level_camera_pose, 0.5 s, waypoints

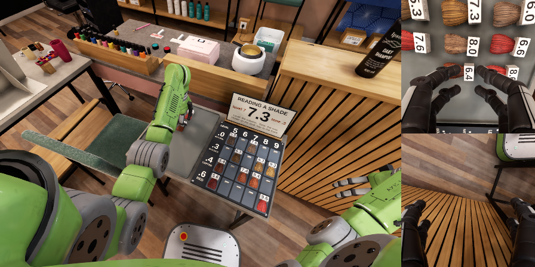R 553 616 157, 0 100 0, -98 0 18, 126, tips 18 -74 147, 18 74 147, -18 74 147, -18 -74 147. L -83 648 509, 0 100 0, 41 0 91, 22, tips 19 19 147, 18 -19 147, -18 -19 146, -18 19 146. Base. Head 10 56. Camera 691, 0 83 55, 100 0 0
R638654289500600500402500518126t500500500i500500500m500500500r500500500 L479662377500600500541500591022t500500500i500500500m500500500r500500500 B500500500 E500500

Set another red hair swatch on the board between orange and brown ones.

L479665378500600500540500592022m500501500
